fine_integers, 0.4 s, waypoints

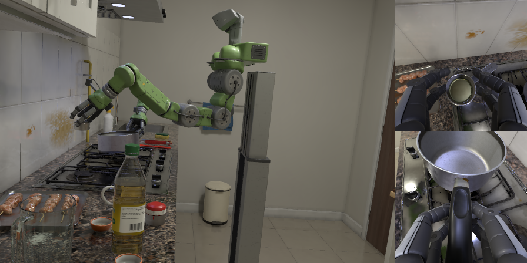R 522 -86 117, 17 62 -77, 96 -26 0, 0, tips 18 -8 144, 18 2 144, -18 4 146, -18 -5 146. L 663 432 261, 69 -13 -71, -18 -98 0, 41, tips 18 29 146, 18 -29 147, -18 -33 147, -18 33 147. Base. Camera 296 1785 441, -6 -99 -14, -100 5 8
52189,-8639,11741,-20803,-15836,-7520,0,1817,-765,14377,1842,209,14398,-1842,379,14566,-1842,-525,14560,66315,43226,26106,28313,-2494,11651,4142,1842,2878,14640,1842,-2864,14671,-1842,-3314,14690,-1842,3256,14679,0,0,0

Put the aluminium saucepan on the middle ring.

52248,-10806,10043,-20188,-16254,-7549,0,1838,1784,12725,1842,-3478,11413,-1842,-3695,11184,-1842,3568,11271,66305,43221,26176,28326,-2606,11635,4146,1842,2874,14614,1842,-2912,14598,-1842,788,13091,-1842,-738,13080,17,-1,-1
